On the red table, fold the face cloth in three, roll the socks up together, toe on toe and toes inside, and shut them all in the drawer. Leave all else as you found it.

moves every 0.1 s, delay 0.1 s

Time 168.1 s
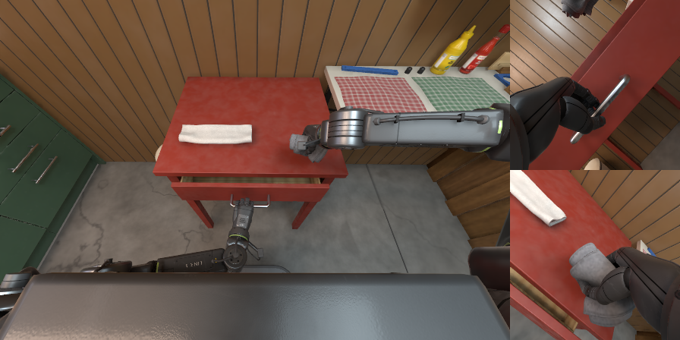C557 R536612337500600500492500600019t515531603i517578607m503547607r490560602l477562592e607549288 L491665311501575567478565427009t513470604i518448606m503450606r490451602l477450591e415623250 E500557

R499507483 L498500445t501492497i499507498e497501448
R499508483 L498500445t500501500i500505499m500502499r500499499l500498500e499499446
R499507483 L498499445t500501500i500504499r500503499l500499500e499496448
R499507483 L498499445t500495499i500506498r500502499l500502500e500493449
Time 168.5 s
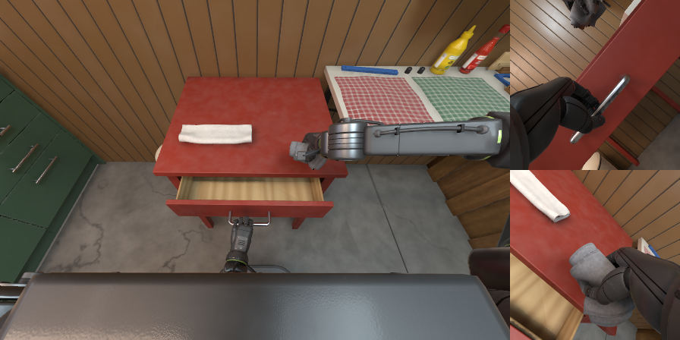C557 R536615332500600500493500600019t515531603i517578607m503547607r490560602l477562592e608550288 L491665294501575567478565427007t513469604i518448606m503450605r489452602l476452591e414624235 E500557

R499506484 L498500447t501489496i499509497m500504498e500492456
R499505488 L498500461t501488496i499510497r501503499e500494469
L499500476
L499499490t500490497
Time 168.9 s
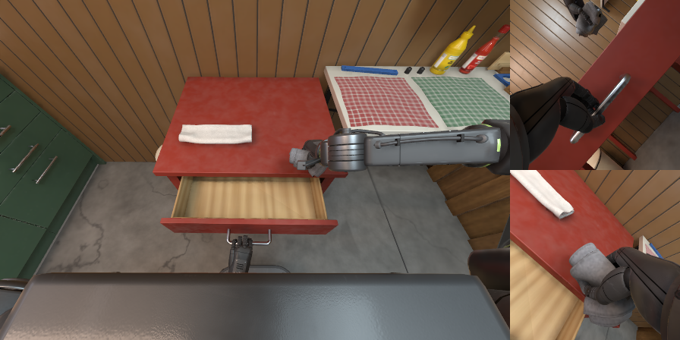C557 R536617328500600500493500600019t515531603i517578607m503547607r490560602l477562592e609552287 L490665280501575567478565427005t513467604i517449606m503451605r489453602l476454591e414622221 E500557

Li500508497
Lt500491497i500507498
Lt500493497i500506498m501502499
R499502498 Lt500495498i500505498r500502499
R499516494 L499499498t500498500i500502500m500501500r500501500
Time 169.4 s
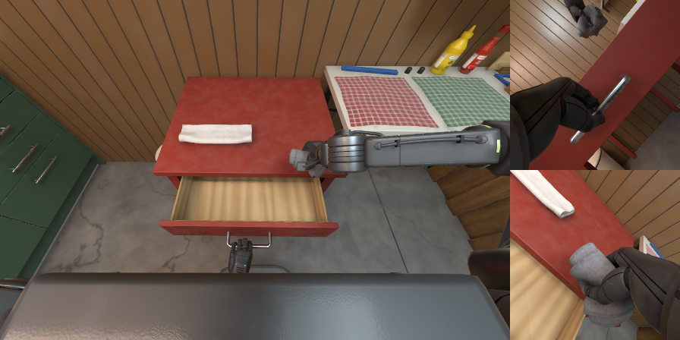C557 R536617328500600500493500600019t515531603i517578607m503547607r490560602l477562592e609552287 L490665279501575567478565427005t514467604i518449606m503451605r490453603l476454591e414622219 E500557

R498533489 Lt500501500i500499500m499499500r500499500l500499500
R497547484 Lt500501500i500499500m499498500r500498500l500498500
R497553482e492532505 L500499498t500499500i500501500m500501500r500501500l500499500
R497554482501499500500e491531505 L500498498t499500500i500501500m500500499r500500499
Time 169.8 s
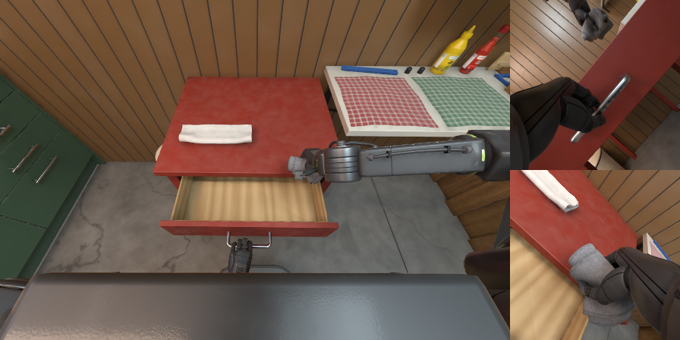C557 R536625326500600500493500600019t515531603i517578607m503547607r490560602l477562592e608557288 L490665279501575567478565427008t514469604i518447606m503449605r490452603l476454591e414622219 E500557

R497553484e490531504 Lt500502500i499499500m500498500r500498500l500498500
R498551487e490530503 Lt499510500i499493499m500491500r500490499l500490500
R499548491e489528503 L499497497t499505500i499498499m500497500r500495500l500494500
R499546495500500500500 L499490492t499507500i500496499m500495500r500493500l500491500e497496489
